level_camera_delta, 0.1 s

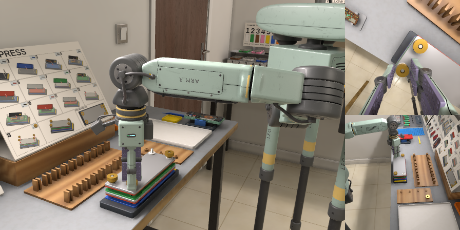R -81 370 668, 0 100 0, -12 0 99, 31. Base. Camera 1306, 1 31 95, 100 -3 0

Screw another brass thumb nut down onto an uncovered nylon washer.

R500500500500438500500 B500500500
